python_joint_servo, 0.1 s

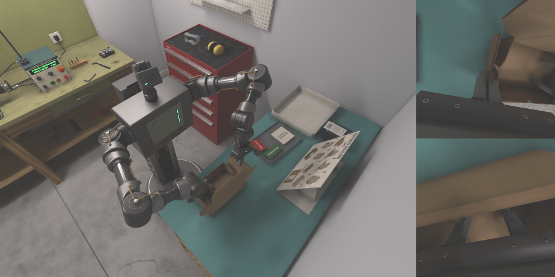R joints 95 20 -105 106 -55 0 92, 491 -38 21, 4 35 -94, -99 10 0, 60. L joints 117 27 -115 113 -63 13 -8, 503 166 125, 9 -11 -99, -9 -99 10, 2. Torso joints 659. Base. Camera 823 -353 1098, -45 42 -79, 71 70 -3
right.servo_j([1.651, 0.348, -1.839, 1.858, -0.957, -0.006, 1.601])
right.gripper.move(0.060)
left.servo_j([2.048, 0.464, -2.010, 1.981, -1.091, 0.221, -0.145])
left.gripper.move(0.002)
torso.move(0.659)
base.move(0.000, 0.000, 0.000)

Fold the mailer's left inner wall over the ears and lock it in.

right.servo_j([1.633, 0.340, -1.855, 1.846, -0.956, -0.026, 1.594])
left.servo_j([2.070, 0.357, -1.991, 1.953, -1.140, 0.244, -0.081])
left.gripper.move(0.000)
torso.move(0.658)
